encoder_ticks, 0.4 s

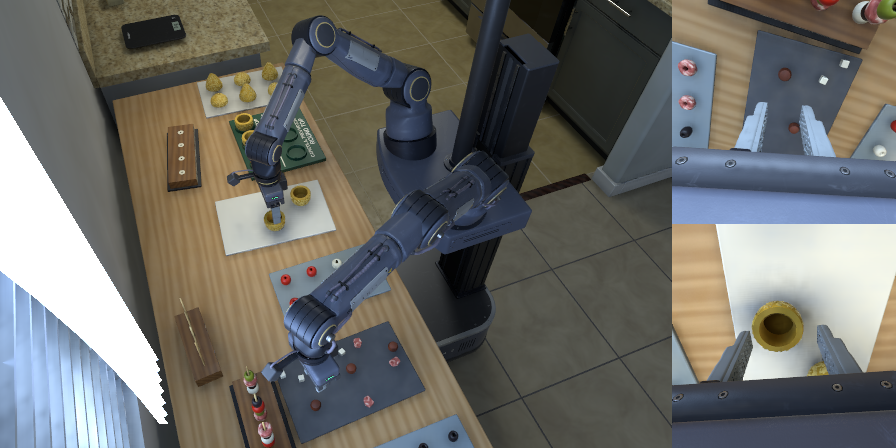R joints -12 54 17 77 -36 64 44, 535 -22 70, 0 0 -100, -1 -100 0, 67. L joints 21 56 -11 22 -9 93 -17, 599 508 166, 0 0 -100, 19 -98 0, 33. Torso joints 535. Base. Camera 716 932 1191, -22 -59 -78, -93 36 0
1912,2665,2241,2923,1635,2776,2546,67,2286,2681,1920,2299,1949,3111,1858,33,535,0,0,2048

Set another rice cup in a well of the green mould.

1904,2677,2239,2917,1634,2769,2552,67,2286,2681,1920,2299,1949,3112,1858,33,535,0,0,2048
